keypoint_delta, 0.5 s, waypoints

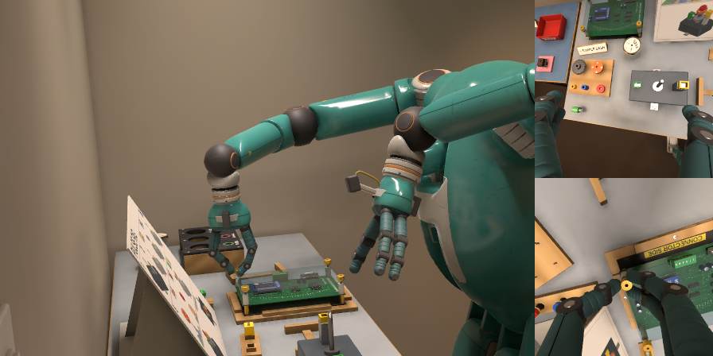R -102 525 1799, 5 100 2, 99 -5 -10, 5, tips 0 -12 144, 12 11 146, -12 11 146. L 133 399 1306, -39 87 -29, -20 23 95, 126, tips 0 84 140, 12 -83 141, -12 -83 141. Base. Camera 600, -1 18 98, 100 7 0

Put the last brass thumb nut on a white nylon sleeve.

R501499508514499504483500474t500504499i500495498m500496499 L500499500t500500500i500501499m500500500 B500500500
